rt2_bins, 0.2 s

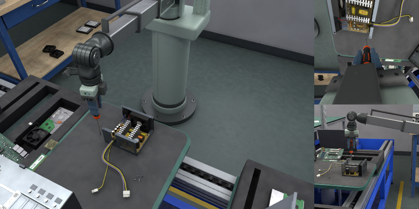R 994 154 188, 6 0 -100, 94 33 6, 27. Camera 1458 640 855, -62 -32 -72, -46 89 -1

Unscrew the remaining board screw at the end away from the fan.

0 128 128 127 129 128 128 254
